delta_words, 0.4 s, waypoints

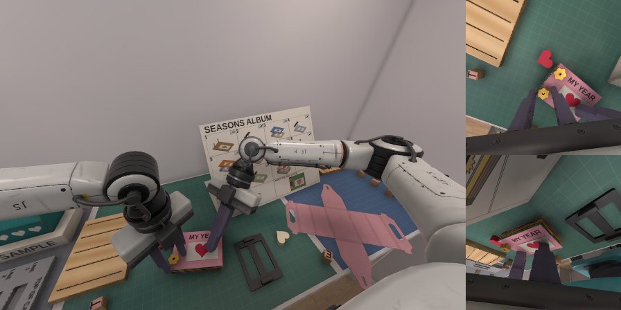R -53 418 197, -38 76 -53, 81 0 -59, 0. L -140 418 167, 0 100 0, 62 0 78, 34. Base. Head -26 36. Camera 1265, 0 58 81, 100 0 0

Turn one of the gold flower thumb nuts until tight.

R down 8 tipaway 0 open 1 L down 1 away 1 ccw 41 B500500500
